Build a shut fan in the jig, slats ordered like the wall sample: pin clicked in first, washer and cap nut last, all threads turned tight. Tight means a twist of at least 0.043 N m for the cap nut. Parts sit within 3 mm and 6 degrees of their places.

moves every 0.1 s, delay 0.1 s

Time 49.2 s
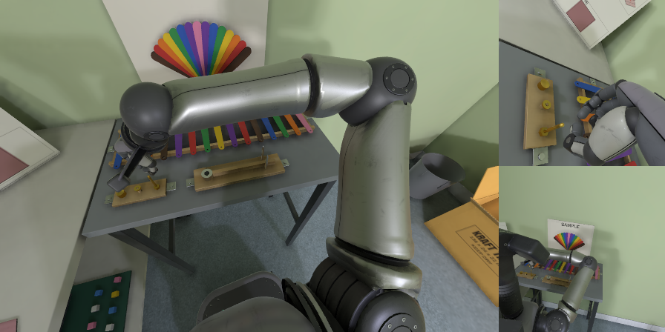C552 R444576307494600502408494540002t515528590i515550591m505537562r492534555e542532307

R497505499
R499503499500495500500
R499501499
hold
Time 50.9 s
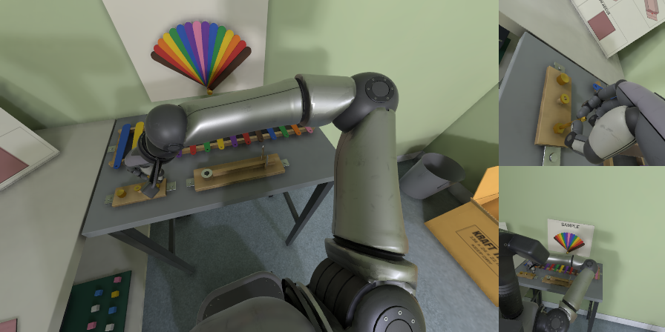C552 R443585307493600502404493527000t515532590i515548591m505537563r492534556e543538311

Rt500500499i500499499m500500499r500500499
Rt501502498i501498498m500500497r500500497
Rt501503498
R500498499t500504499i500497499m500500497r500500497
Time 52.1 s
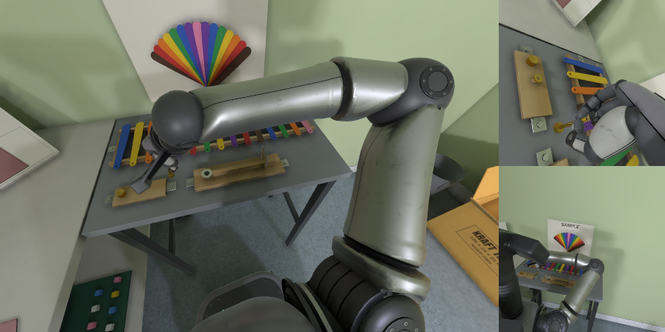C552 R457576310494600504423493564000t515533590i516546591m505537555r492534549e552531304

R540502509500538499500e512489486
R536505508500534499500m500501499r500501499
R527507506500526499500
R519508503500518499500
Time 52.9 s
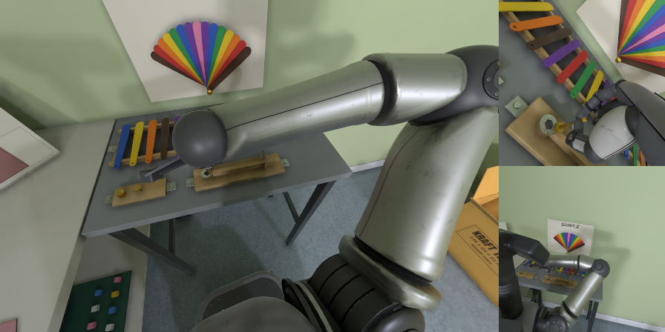C552 R476578315498600507475493597000t515533590i516546591m505538553r492536547e558526298

hold
R494502499501505497500
R490504499501510496500
R489505499501509496500
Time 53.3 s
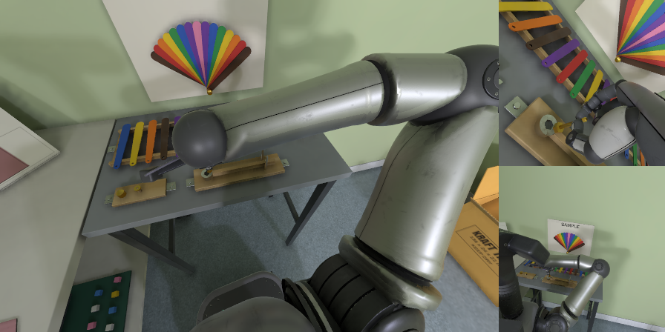C552 R476578315498600507476493597000t515533590i516546591m505538553r492536547e557525298

R493504500
R498504500
R500503500
hold
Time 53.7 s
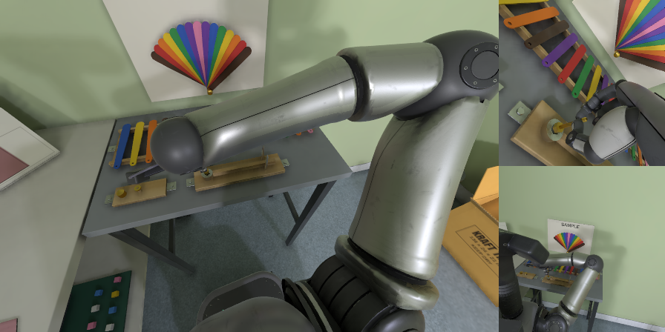C552 R474580315503600508484493598000t515533590i516546591m505538553r492536547e551523298

R499501499
R499501499
hold
R500501500
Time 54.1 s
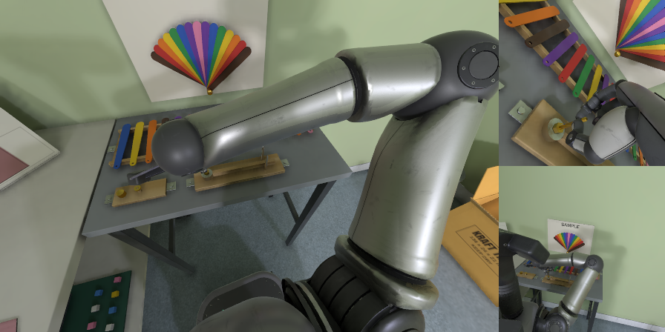C552 R474581315502600508484493598000t515533590i516546591m505538553r492536547e550523298

R500501500
hold
hold
Rt501503499i500497499
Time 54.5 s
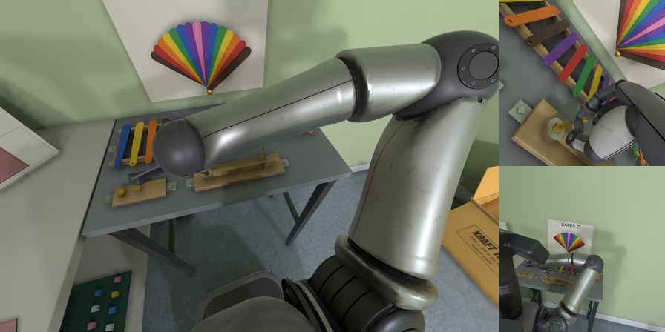C552 R474581315502600508484493598000t515533590i516546591m505538553r492536547e551523298

R499499500t500501500i500499500
Rt500499500i500501500
R499497500t500498500i500502500
R499492499t500496500i500503500
R499485499t500495500i500504499e502499499
R500478499t500493500i499507500m500499504r500499504e504498497
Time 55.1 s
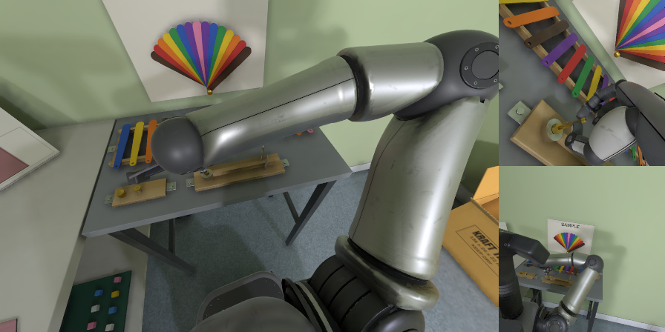C552 R474580315503600508483493598001t515530590i516549591m505538553r492536547e551523298

R500474499500501500500m500500505r500498505e504497495
R500477499m500500505r500498505
R499483499m500500505r500499504
R499491500m500499504r500500503
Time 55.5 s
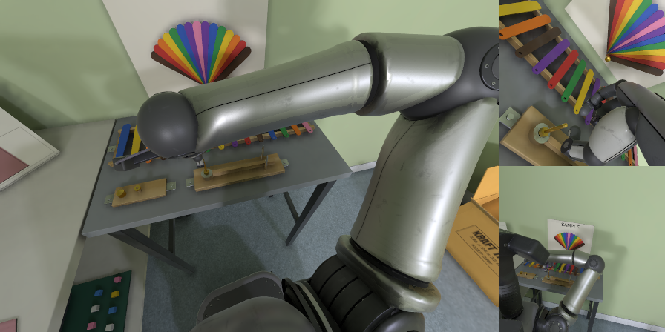C552 R474571315502600508484493598010t515524590i515555591m505537559r492533553e552521296

Rm500499503
hold
Rt500499501m500500501r500500501
hold
Ri500501500
Rt511505502i499507503m500500505r500500501
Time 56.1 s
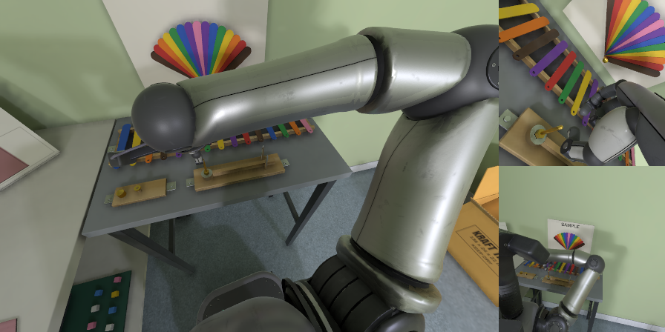C552 R474570315502600508484493598010t515523591i515555591m505536562r492534555e552521296

Rt530519499i500531507m498509526r500499513
Rt538535490i502551499m497545542r497521540
Rt529546478i506549490m498581524r495564539
Rt505547471i507533484m500581495r494582514
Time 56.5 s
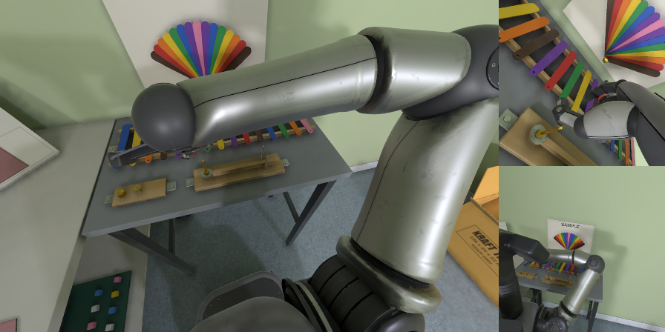C552 R474570315502600508484493598020t550546588i515597597m502561601r490541586e552521296

Rt492533478i506515489r496567486
R499499499t492516488i504507493r499532481
Rt494506496m501505495
R499500500501500500500t496502500
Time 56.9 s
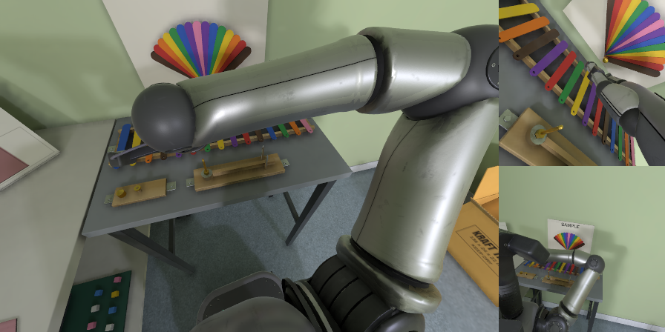C552 R474570315502600508484493598025t550586562i522620582m503627587r485620584e552521296

R500505502505503501500r500501499
R500513505511506501500t498500501
R500524508518511502500t499500500
R500533511524514502500e466492500
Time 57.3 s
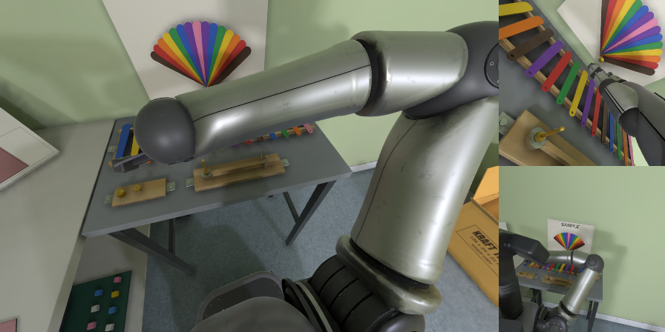C552 R474573316502599515489485598025t547587563i523621581m504628586r485622582e551520295

R499538512525514503500e456495502
R499538511523512503500e452500505
R499532507517509502500
R500524503510505501500
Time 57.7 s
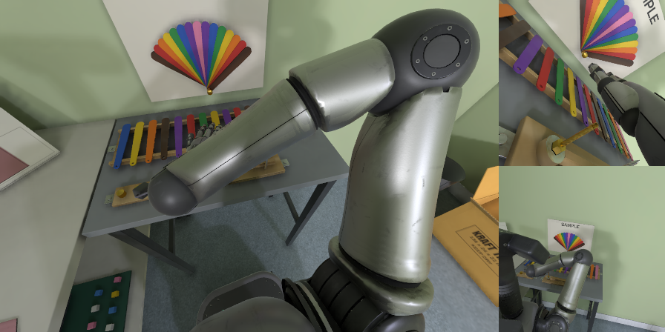C552 R474587322504590543506456590025t546587562i523621581m504628586r485622582e534519296

R500514501
R500506500502501500500
hold
hold
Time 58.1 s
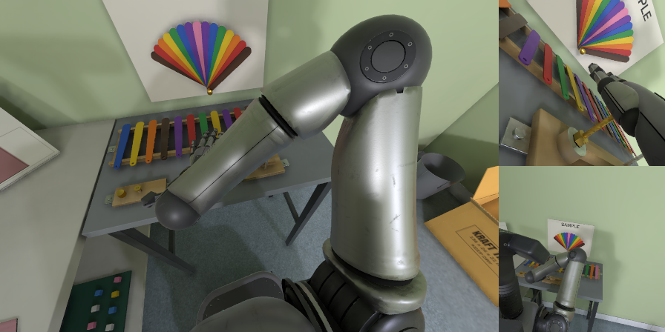C552 R474590322504588547508453588025t547587562i523621581m504628586r485622582e530520297

hold
R500502500
R500505500
R499507500
R499507499
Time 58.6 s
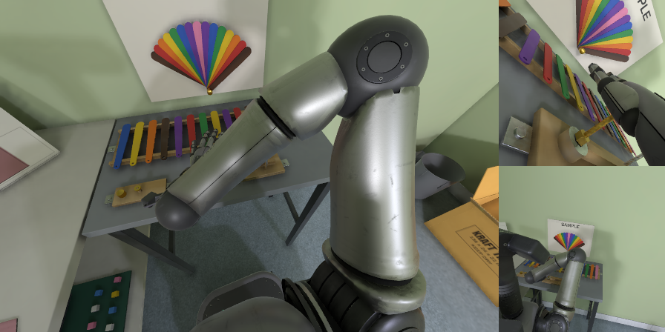C552 R474591322505588547508453588025t547587562i523621581m504628586r485622582e529520297

R499507499
R500508499
R500510499
R500511500
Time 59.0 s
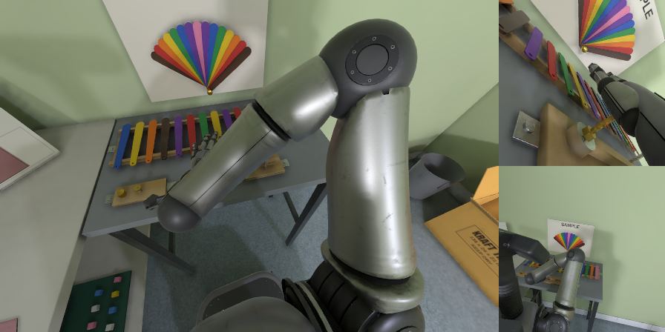C552 R474593322504588547508452588025t547587562i523621581m504628586r485622582e528521297

R500512500
R500512501
hold
hold
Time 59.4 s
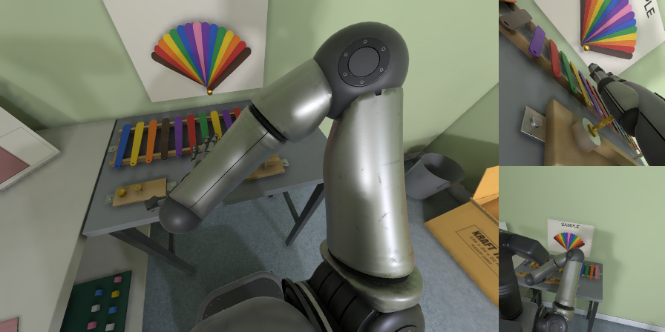C552 R474595322504588547508453588025t547587562i523621581m504628586r485622582e527521298

hold
R502495502499498499500
R503483505497494498500e526495497
R508468511493485496500e557494495
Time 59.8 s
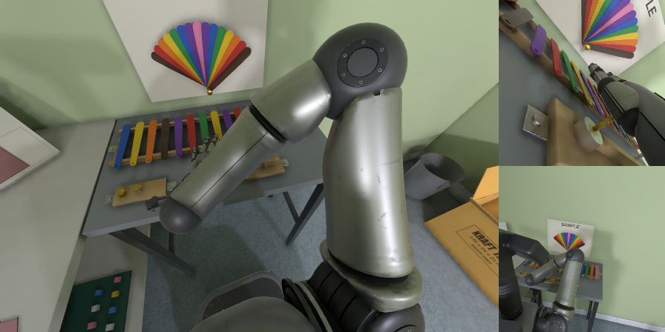C552 R474595322504589546508454588025t547587562i523621581m504628586r485622582e528521298

R513457516488476495500
R516456519485468494500
R517462521483464494500
R517469523482462493500
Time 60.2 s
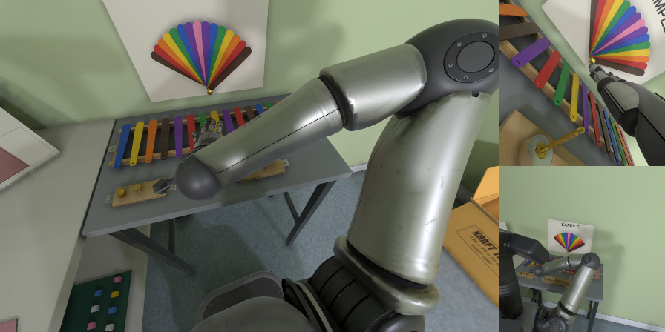C552 R477583326500594535484466593025t547587562i523621581m504628586r485622582e551521296

R517474524482462493500e554536499
R516478523483463493500e535533504
R514483520485467494500
R510488515489474496500
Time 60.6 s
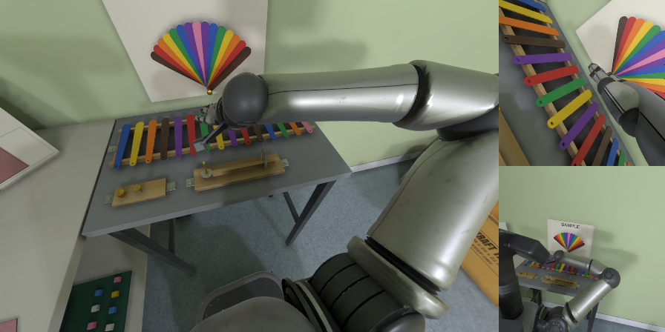C552 R483574334497599512443488581025t547587562i523621581m504628586r485622582e572532295

R506492510492481497500
R503496505496489498500
R501498502
hold
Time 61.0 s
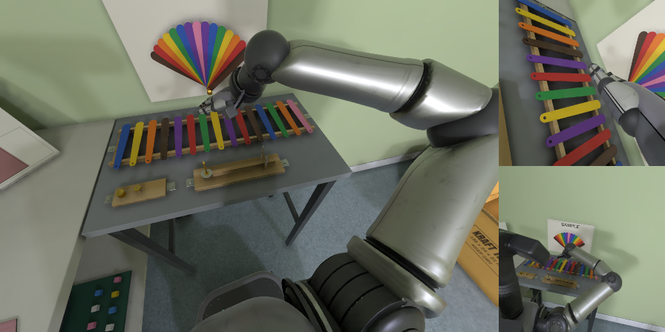C552 R486570338499600500424499565025t547587562i523621581m504628586r485622582e574537297

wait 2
Rt503499501i500498502
Rt515485509i499494506m500495505r500493507
Rt518461524i498483516m501483513r502461519
Rt501438536i498477518m501470517r505425505
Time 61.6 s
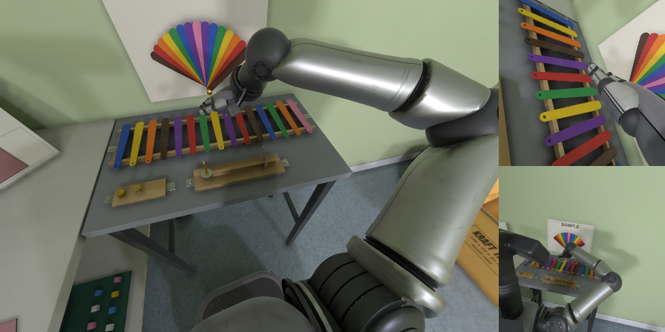C552 R486570338500600500423500564027t551584565i523618584m504627587r485620584e574537297

Rt465425533i498476515m501471512r506425471
Rt452439519i499486508m501480506r504454458
Rt464464504i499492503m500490502
Rt480483498i500496502m500495501
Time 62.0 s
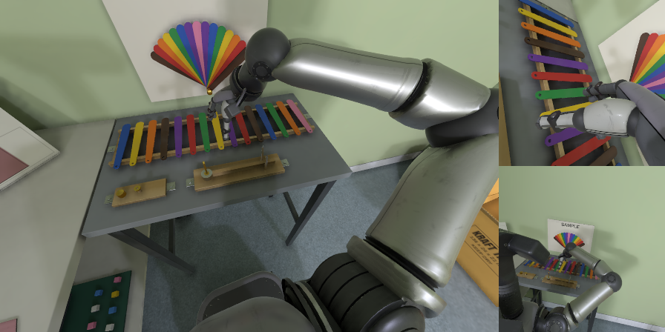C552 R486570338500600500423500564074t534507606i520593603m505594604r491535569e574537297

Rt492492498i500498501r500500495
Rt495498499i500497501m500498500r500500496
R503501503500496500500t497512500i500486501m500491500
R508505510500488500500t499512501i500486501m500488500r500500499
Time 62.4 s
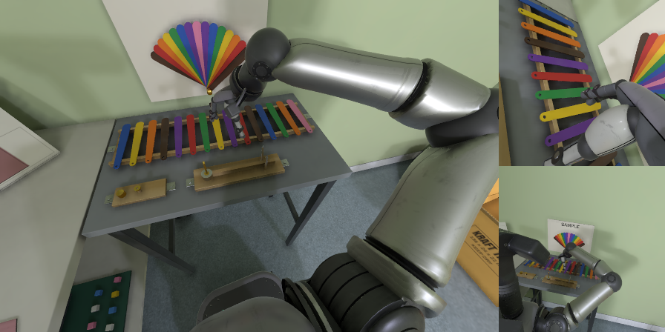C552 R486570338500600500423500564081t513491604i520587605m505589605r492533556e574537297

R516510519500478500500t500510501i500488500m500488500
R522514528500468500500i500489500m500488500
R527517534500461500500t500503499i500488500m500488500
R529519537500457500500t500503498i500489500m500488500
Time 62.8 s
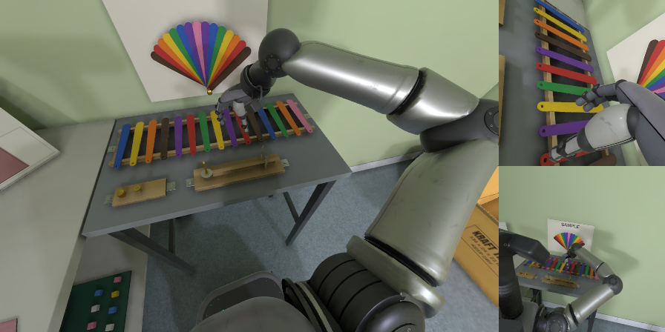C552 R492574345500600500408500540054t513504606i520569606m505573605r492533556e576544300

R529519536501458500500t500507499i500495500m500488500
R526519533501460500500t500510500i500494500m500495500
R521516526501467500500t500512500i500496500m500495500e479515519
R515512519501476500500t500501500i500498500m500499500
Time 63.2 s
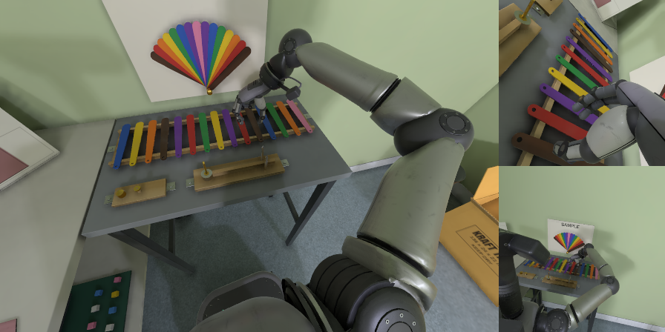C552 R501580356500600500400500498038t513510605i520561606m505561605r492533556e572549305

R509508511501486500500t500504499i500496499m500495499r500500498
R504503505500493500500t500504500i500499500m500499500r500501500
hold
Rt500501500m500500501r500500501
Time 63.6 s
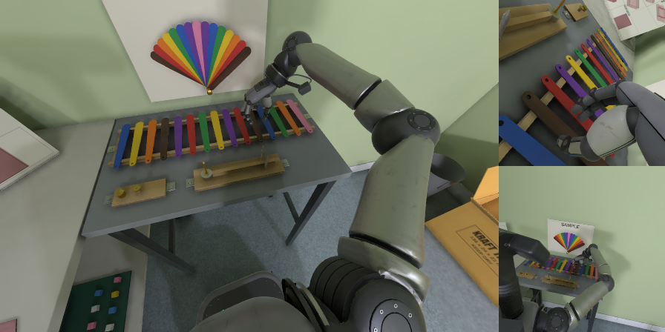C552 R505583361500600500403500476027t513518604i520557605m505558605r492534555e567552309

Rt500505499i500498499m500497499r500500499
Rt500502500i500501500m501500500r500499500
R499504499i500501500m500501500
R499511500
